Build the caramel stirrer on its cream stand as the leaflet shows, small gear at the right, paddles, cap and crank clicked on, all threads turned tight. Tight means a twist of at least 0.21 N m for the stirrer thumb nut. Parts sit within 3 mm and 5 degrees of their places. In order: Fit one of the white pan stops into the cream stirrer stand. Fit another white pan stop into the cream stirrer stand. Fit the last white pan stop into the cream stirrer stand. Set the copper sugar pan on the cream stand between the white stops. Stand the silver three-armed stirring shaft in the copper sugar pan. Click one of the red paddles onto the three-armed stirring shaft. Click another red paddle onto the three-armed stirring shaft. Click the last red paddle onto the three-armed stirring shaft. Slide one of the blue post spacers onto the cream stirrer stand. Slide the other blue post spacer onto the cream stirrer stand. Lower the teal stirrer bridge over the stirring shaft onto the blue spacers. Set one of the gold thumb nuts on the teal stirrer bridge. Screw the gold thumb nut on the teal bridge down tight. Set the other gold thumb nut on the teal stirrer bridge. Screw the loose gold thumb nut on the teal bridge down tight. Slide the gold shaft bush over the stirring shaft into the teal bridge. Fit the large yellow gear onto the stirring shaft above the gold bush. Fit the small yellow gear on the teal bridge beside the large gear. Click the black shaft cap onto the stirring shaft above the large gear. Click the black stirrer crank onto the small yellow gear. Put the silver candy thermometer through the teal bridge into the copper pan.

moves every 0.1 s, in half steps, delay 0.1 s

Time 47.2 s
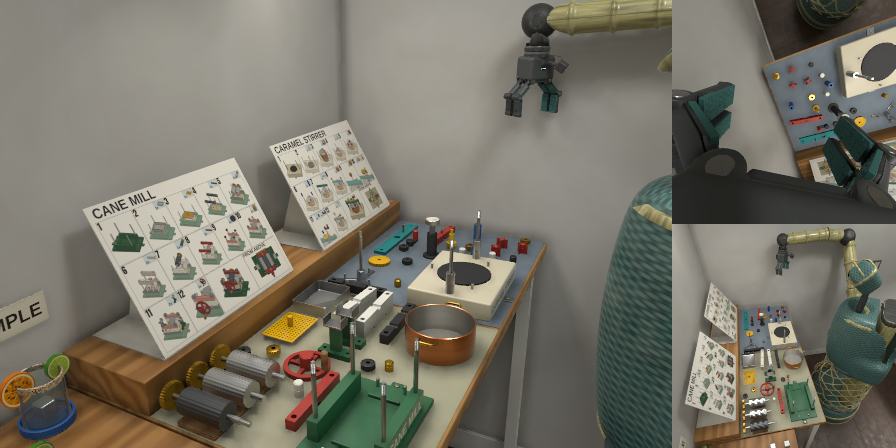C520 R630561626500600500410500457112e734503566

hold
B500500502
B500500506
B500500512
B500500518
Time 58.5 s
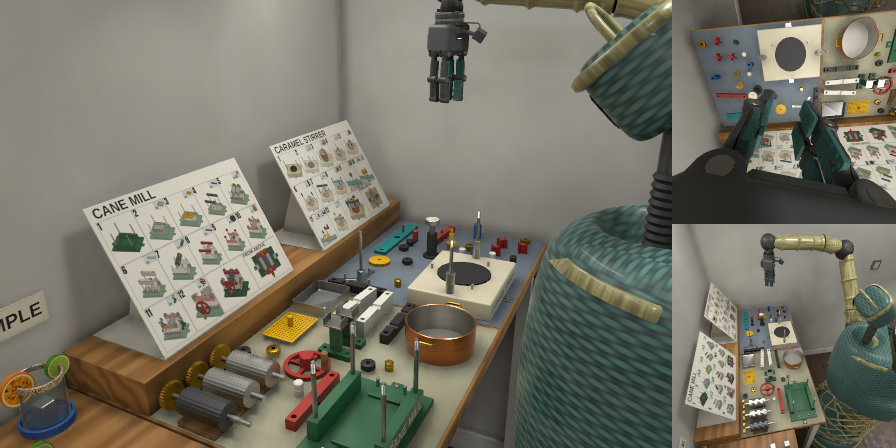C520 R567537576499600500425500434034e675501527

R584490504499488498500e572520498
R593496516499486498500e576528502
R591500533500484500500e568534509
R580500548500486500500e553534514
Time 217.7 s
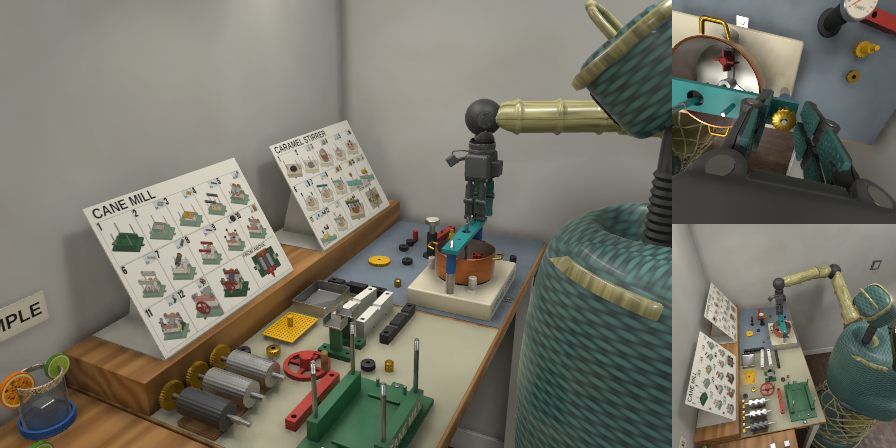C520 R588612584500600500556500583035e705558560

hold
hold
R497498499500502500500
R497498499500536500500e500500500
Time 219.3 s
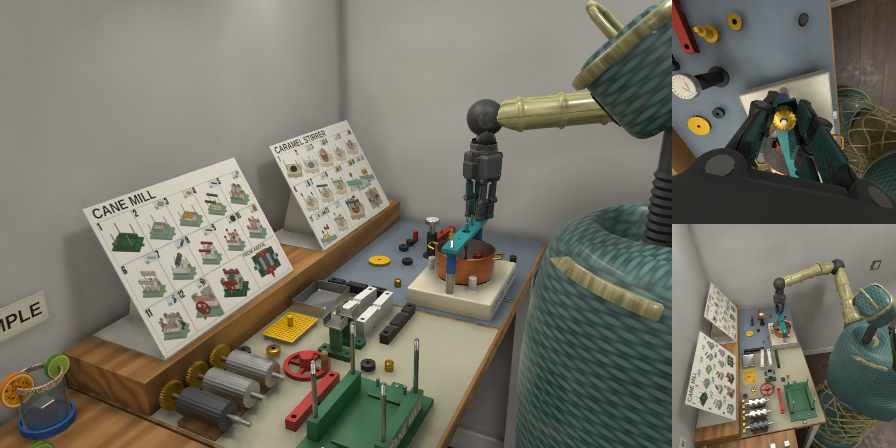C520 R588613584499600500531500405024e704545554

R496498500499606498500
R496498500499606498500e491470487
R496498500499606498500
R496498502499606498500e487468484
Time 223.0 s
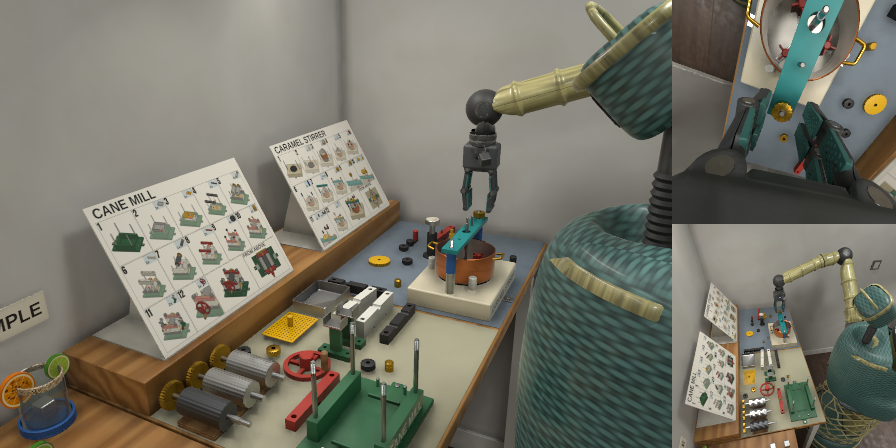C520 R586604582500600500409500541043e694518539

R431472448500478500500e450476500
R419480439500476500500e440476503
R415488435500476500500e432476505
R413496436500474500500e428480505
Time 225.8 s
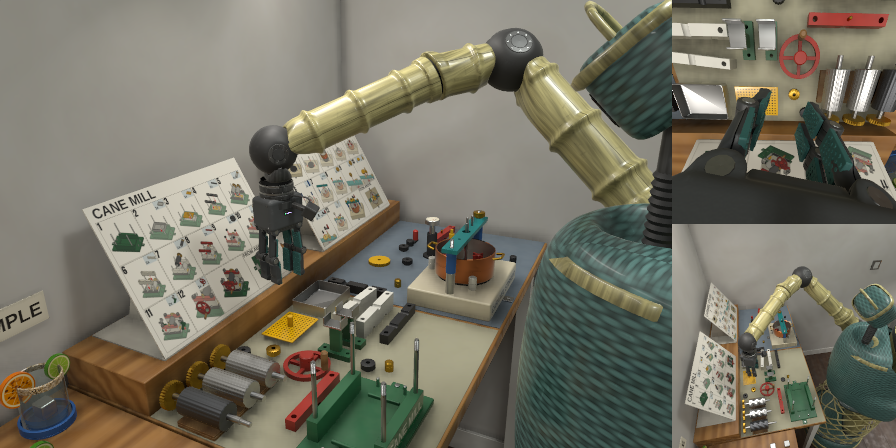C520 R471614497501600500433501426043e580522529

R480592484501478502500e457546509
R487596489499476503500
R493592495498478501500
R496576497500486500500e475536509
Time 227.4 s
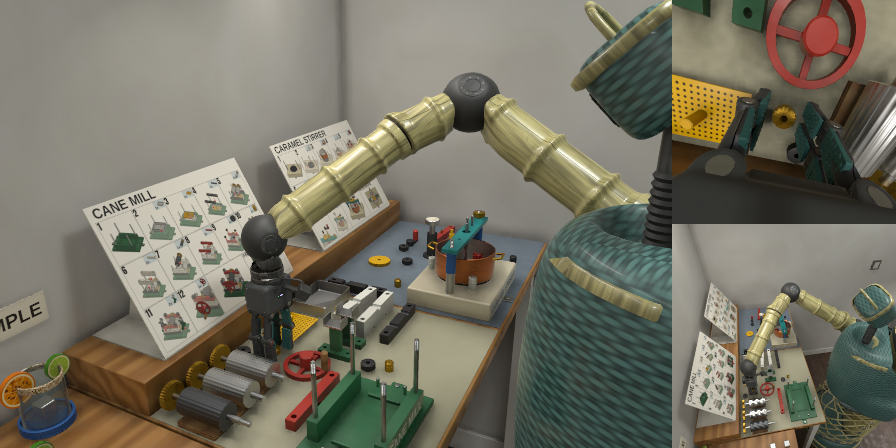C520 R466650495500600500449500414043e567539532

R502500499500500500474
hold
hold
hold
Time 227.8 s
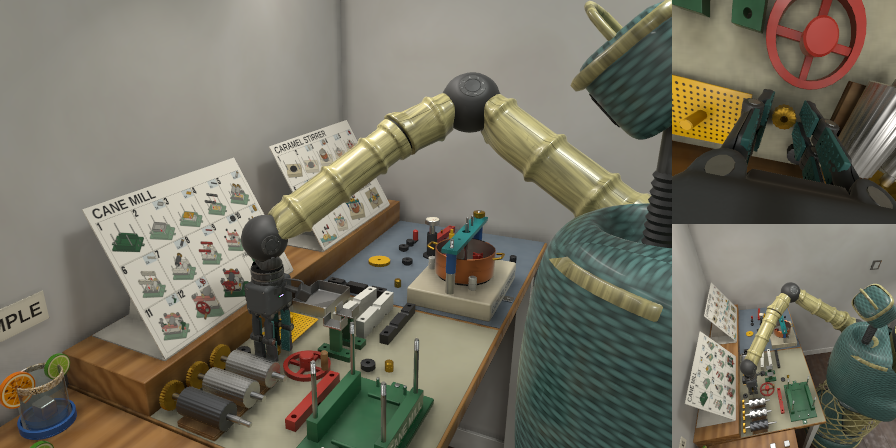C520 R466650495500600500449500414025e567539532

hold
hold
R500488500500500500504
R500468500e511490503
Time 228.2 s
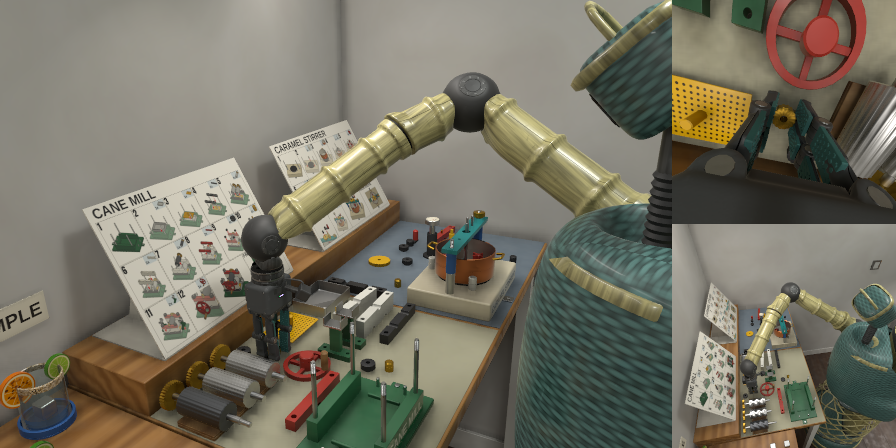C520 R466650495500600500449500414024e567538532

R504444503500498500500e521480505
R509426504500496500500e531470503
R517416507500492500500e540464506
R528420510500492500500e546466509
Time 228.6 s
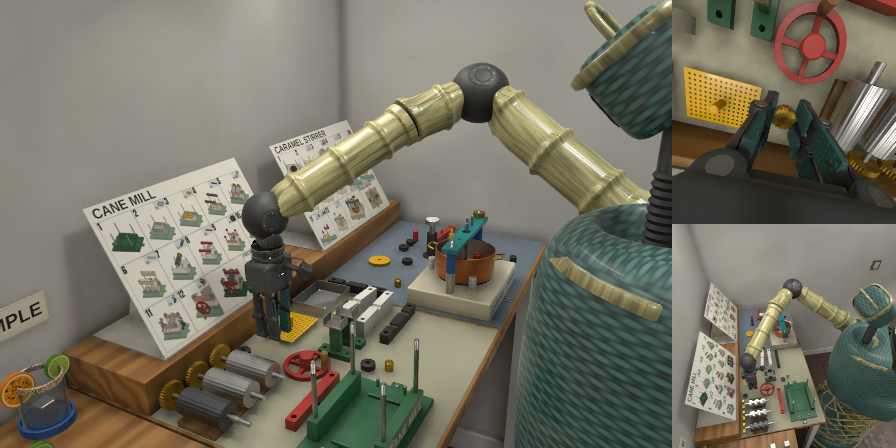C520 R468637496500600500451500413024e571534533

R536428517500492500500e551466515
R546436523499492498500e556470520
R556442524499492498500e564470522
R565452528499492498500e573474526
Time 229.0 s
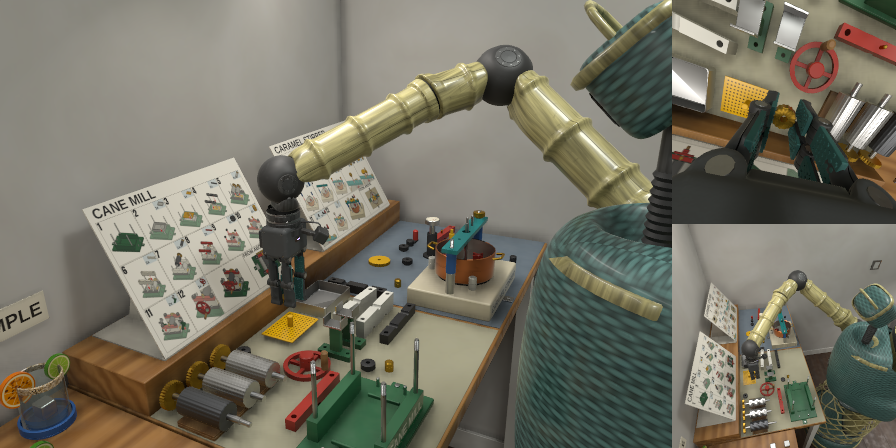C520 R477622500500600500457500410024e583527536

R575458534500492500500e581478531
R584466538499490498500e590482536
R592472539499490498500e594486535
R594476540499490498500e596490535
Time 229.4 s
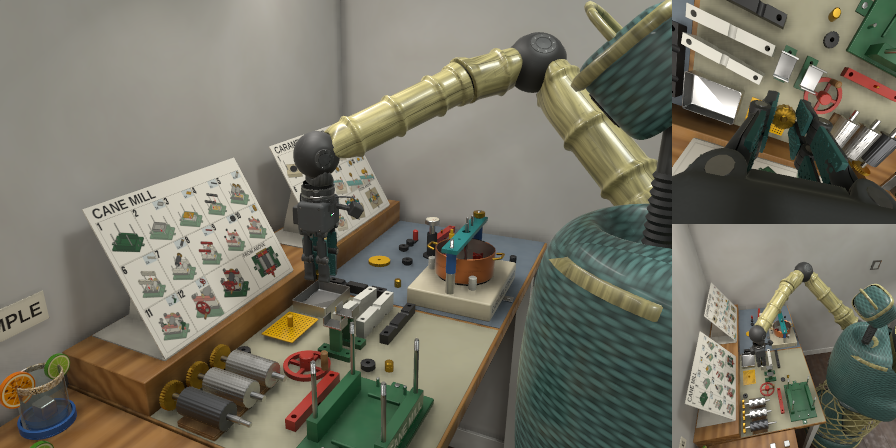C520 R496613508499600500464500407024e606521544

R594478543499490498500e599494533
R594476543501490497500e600498530
R595476542501490497500e603502526
R595478542499490498500e604504524
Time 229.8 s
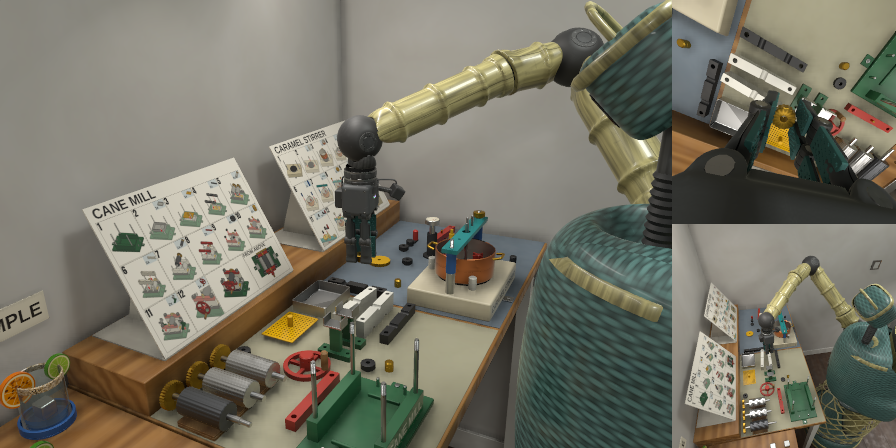C520 R517608517500600500471500404024e629520551

R594478543499490498500e604508521
R594478544499490498500e607512517
R594478543500490500500e608516514
R595476542502490499500e608520510
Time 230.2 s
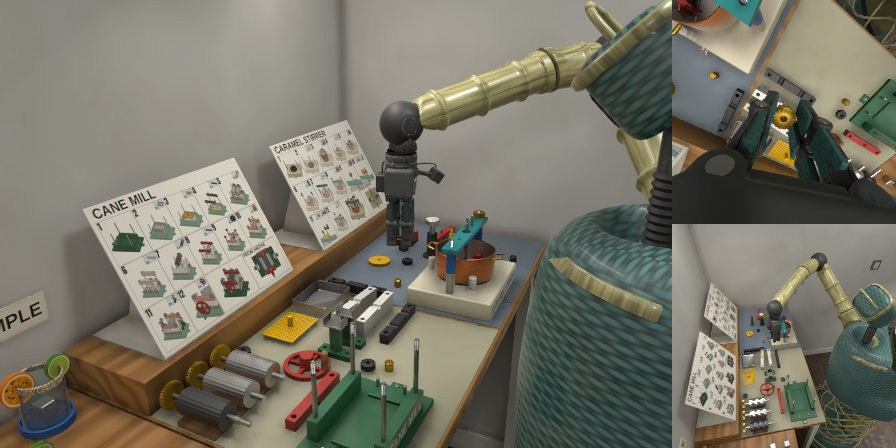C520 R538603527499600500479499402024e653523555

R593478541501490497500e604524507
R590480540499492498500e599528503
R576480536499494498500e584524500
R560486527501496497500e563520498
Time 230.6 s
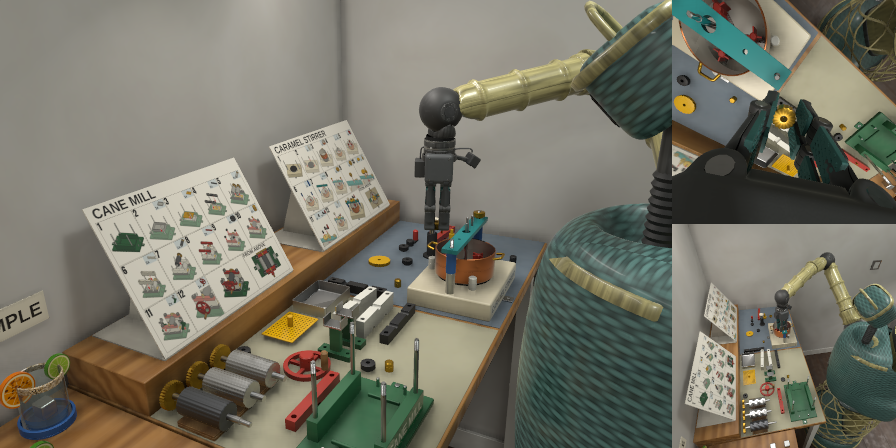C520 R557598535499600499485499401024e675529556

R536492517
R513496507
hold
hold
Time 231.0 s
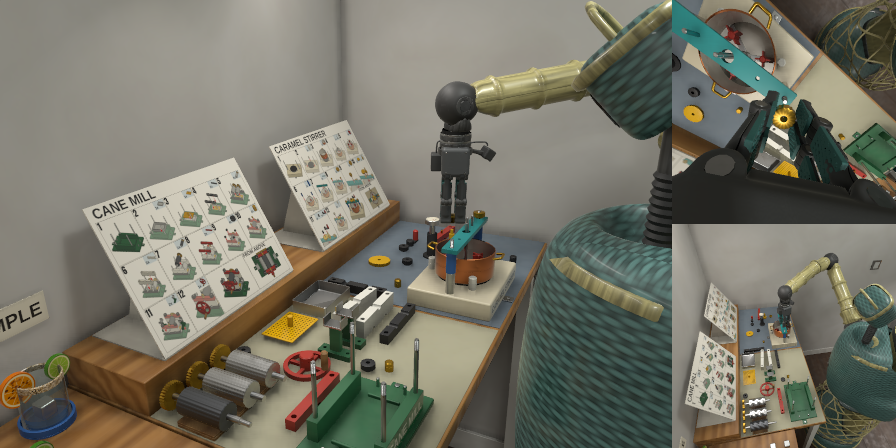C520 R562597537500600500485500401024e680530555

hold
hold
hold
R500500500
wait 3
R499510498
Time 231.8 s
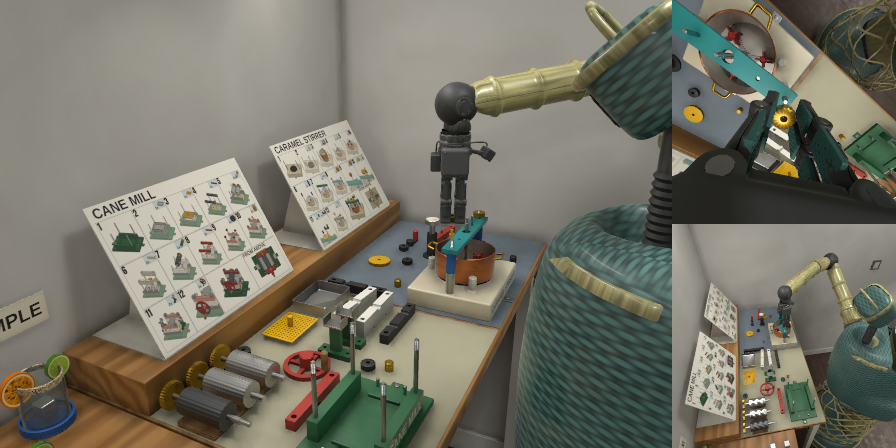C520 R562597537500600500485500401024e680530555

R501524497
R501532497
R501534497
R501532497e499514510
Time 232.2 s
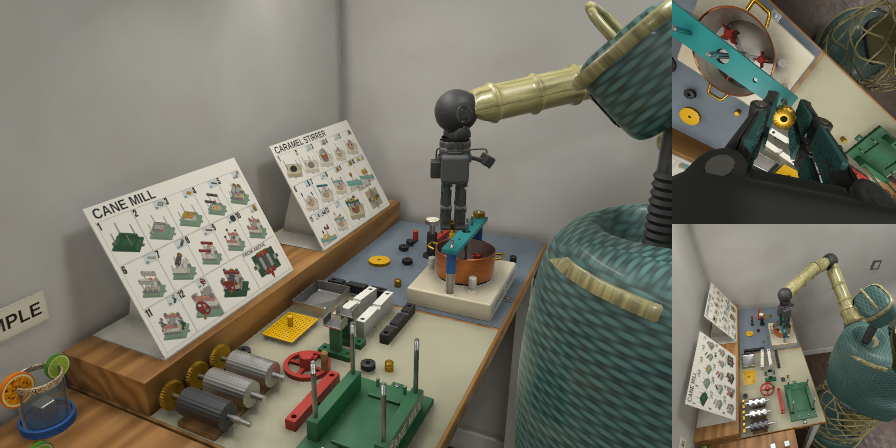C520 R562603537500600500485500401024e679531556

R499528498e497514511
R500524500
R500520500
R499518498
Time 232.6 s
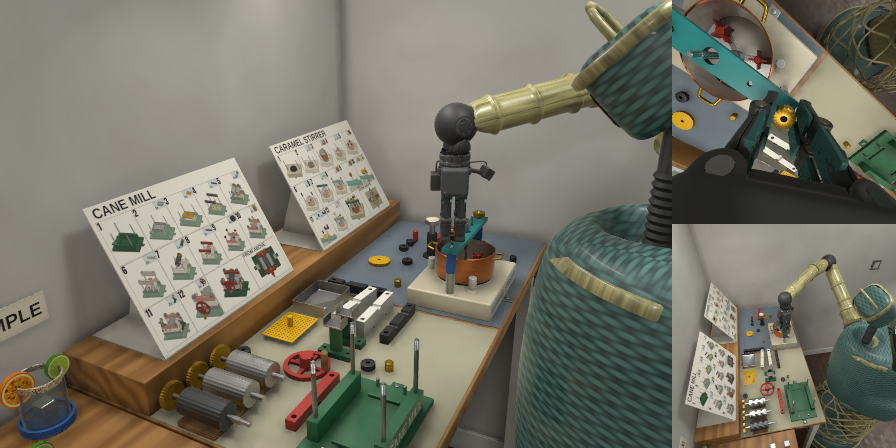C520 R562609537500600500485500401024e679534558

R499514498500506500500
R498508501500542500500e499488494
R498504501500578500500e497472481
R498504501500596500500e496462472
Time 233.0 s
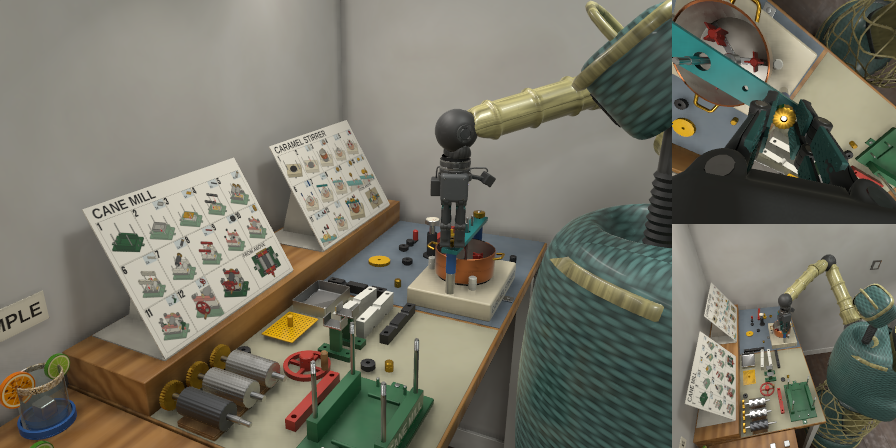C520 R562611537500600500465500406024e678531556

R498504501502600499500e495460471
R498504501502600499500
R498504501502600499500e490454465
R498504501502600499500
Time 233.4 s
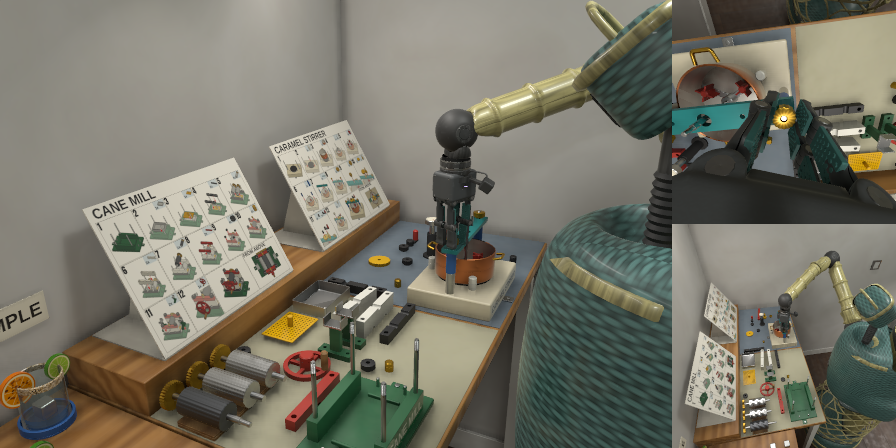C520 R562611537500600500416500446024e678524551

R499502503502600499500e487452459
R499502503502598499500
R499502503502598499500e481448451
R499502503501600497500
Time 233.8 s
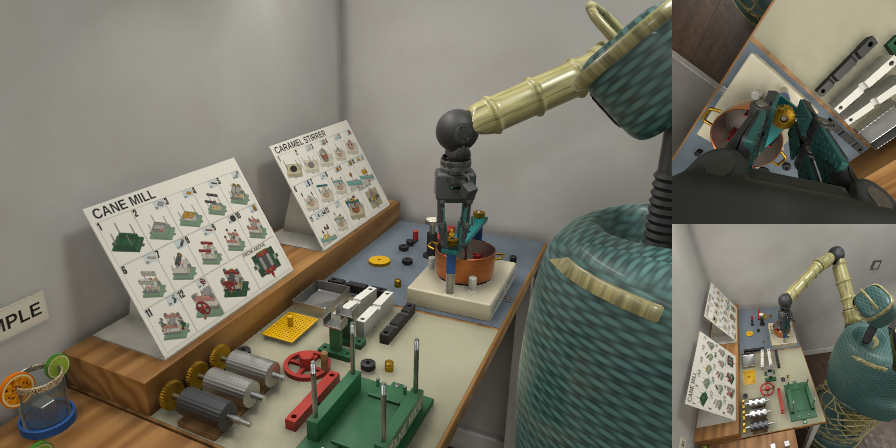C520 R562611536499600500403499526024e675511540

R499502503501600497500e474444444
R499502503502600499500e470446441
R499500503502594499500
R499500503502558499500e478466460
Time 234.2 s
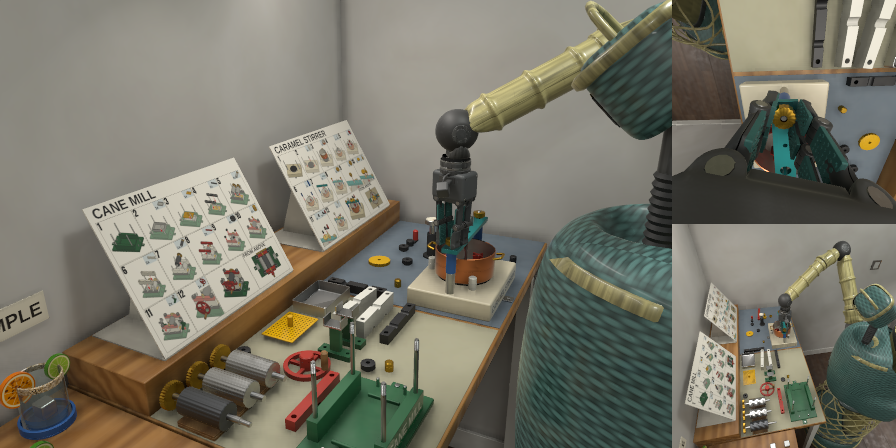C520 R562611536499600500446500584024e669499527

R499500503502522499500
hold
hold
R500500500500500500500
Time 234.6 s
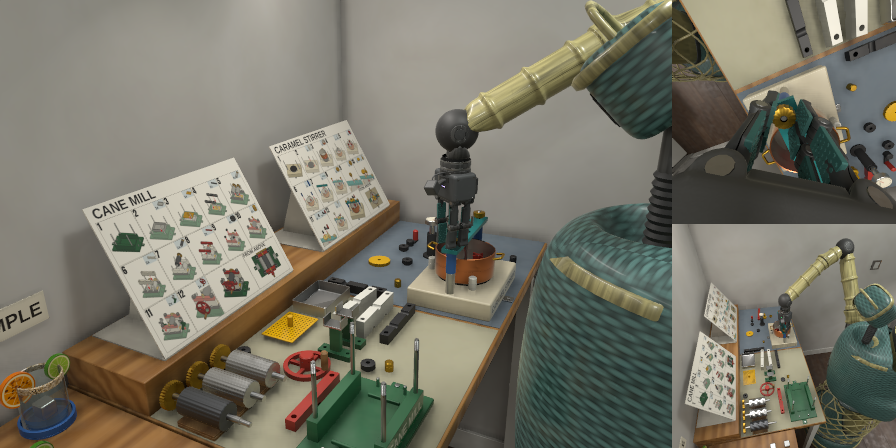C520 R562611536500600500462500592024e668498525

hold
hold
hold
R500500500500500500512
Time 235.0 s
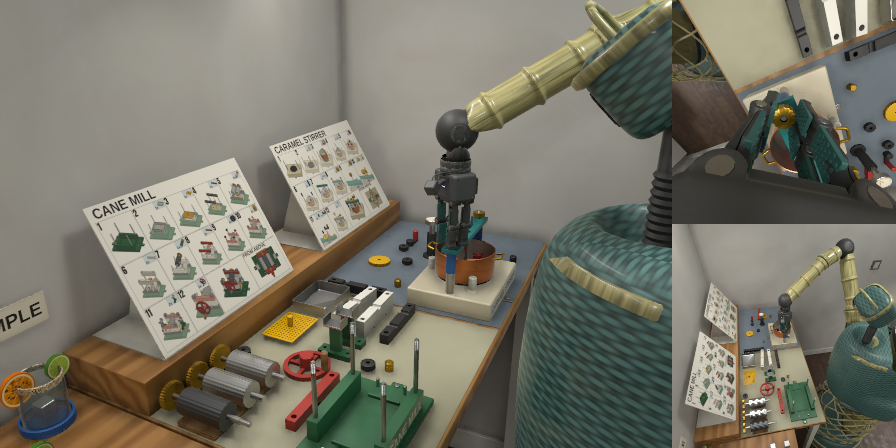C520 R562611536500600500462500592024e668498525

hold
hold
hold
R499500498500496500500
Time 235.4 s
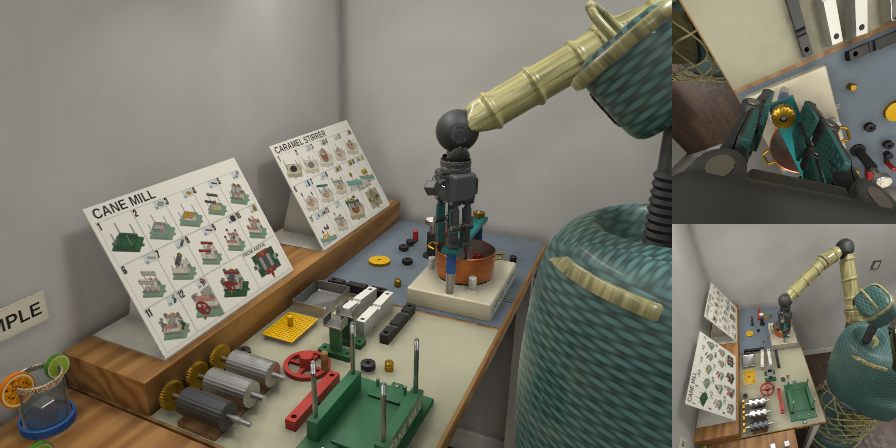C520 R562611536500600500462500593036e668498525

R498500501500462500500
R499500503500418500500e523546556
R499502503500396500500e529562571
R501502502500392500500e527562567
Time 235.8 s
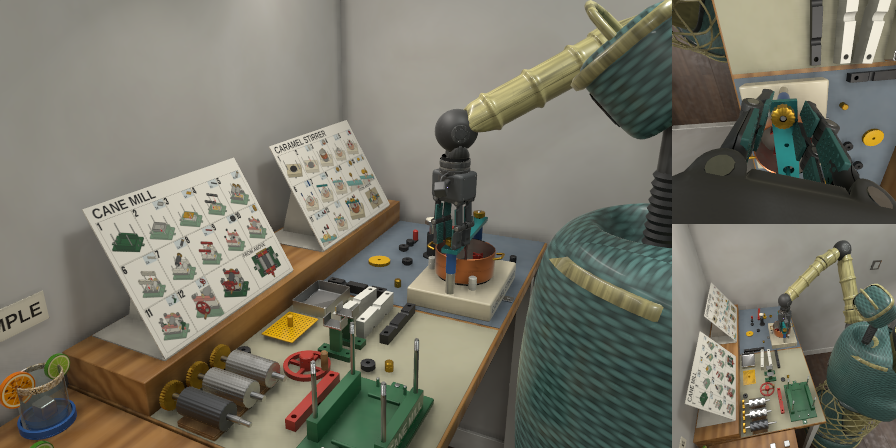C520 R562611537500600500422500562036e672506535

R499502498500390500500
R498500496500390500500e518558554
R499502498500392500500
R500502500498392501500e512556548
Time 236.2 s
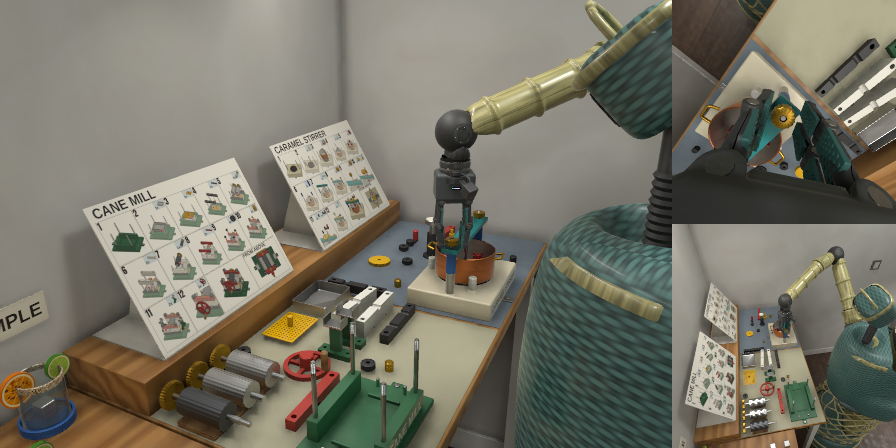C520 R562611537500600501400500495036e676515544

R499500498497390499500e509556545
R499500498500390500500
R500502500500390500500e506548536
R499500498500390500500
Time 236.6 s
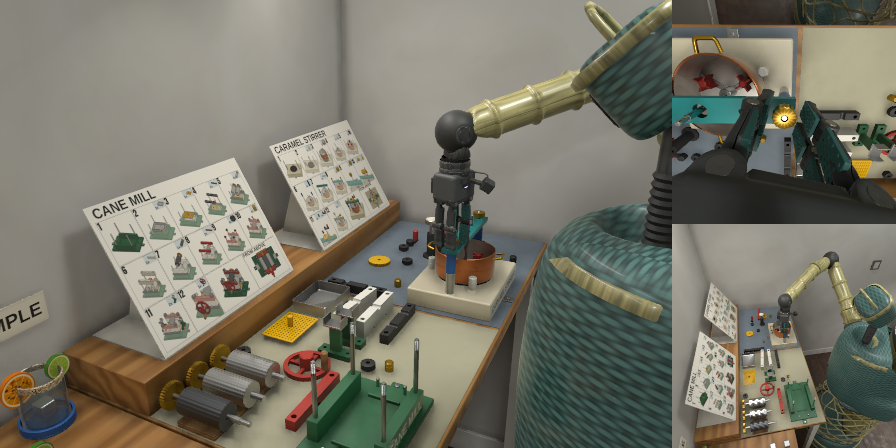C520 R562611537500600500445500417036e678529555

R498502501498392501500e501546531
R499500498498392501500
R499500498500392500500e501544527
R499500498500394500500
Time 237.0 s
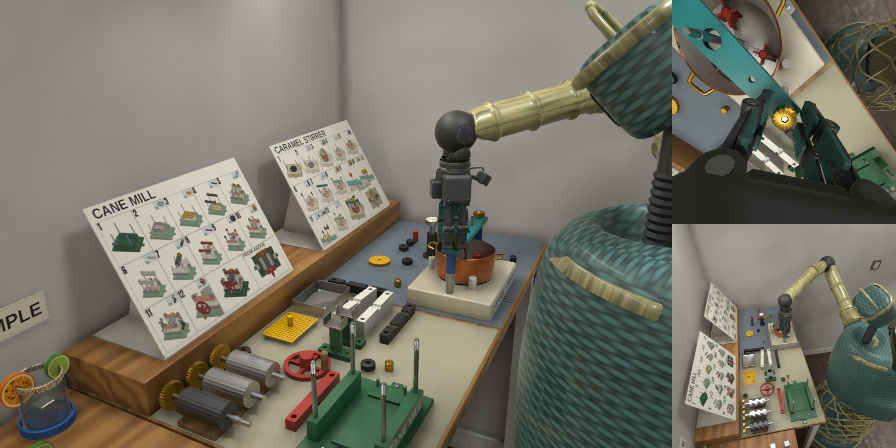C520 R562611537500600500514500401036e679536560

R500502500500396500500e499538523
R499500498498396501500
R499500498498396501500e497536520
R499500498500396500500
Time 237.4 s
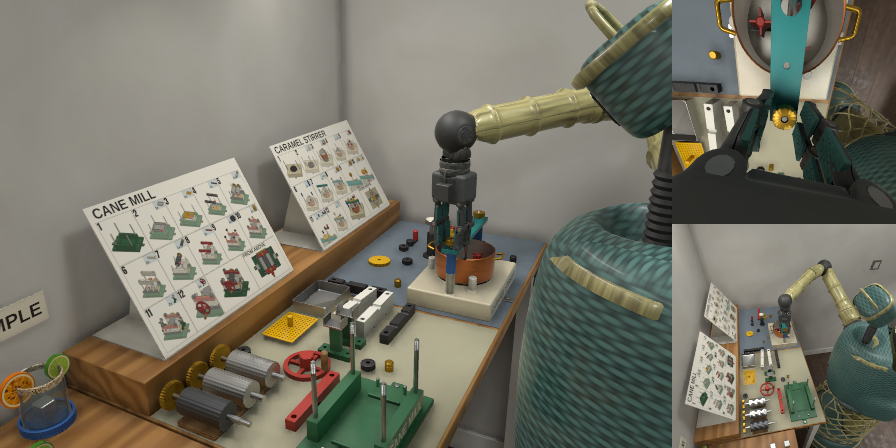C520 R562611537500600500580500440036e678545565

R500500500500396500500e498534517
R499500498500396500500
R499500498498396501500e495534516
R499500498498396501500
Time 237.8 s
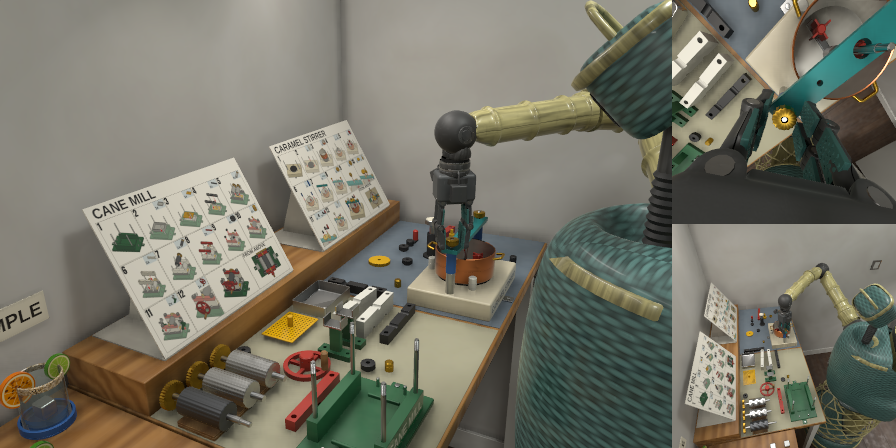C520 R562611537500600500599500515036e678552568

R500502500500396500500e494532515
R500500500500396500500
R500500500498396501500e495530512
R499500498498396501500
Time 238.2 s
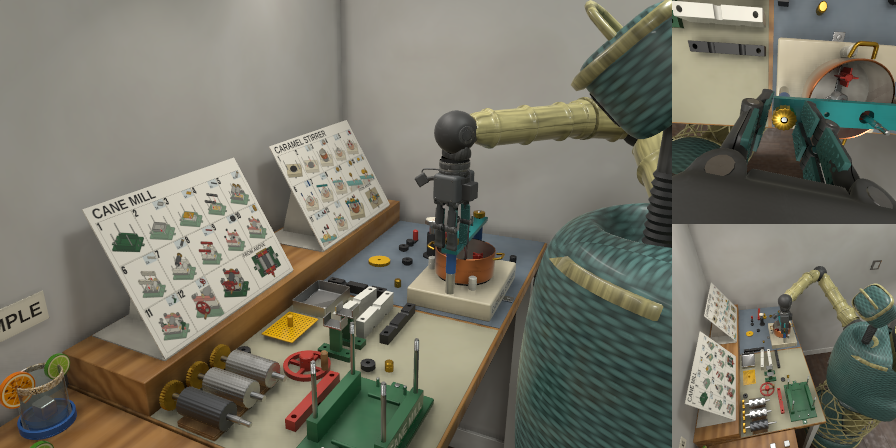C520 R562611537500600500551500586036e677560572

R499500498500406500500e492528511
R499500498500444500500
R500500500500480500500
hold
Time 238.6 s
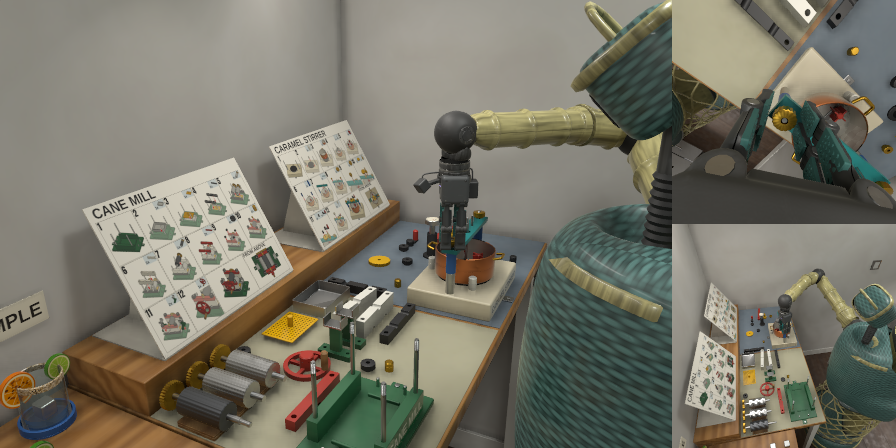C520 R562611537500600500509500600036e676564574

R499500498500502500483
hold
hold
hold
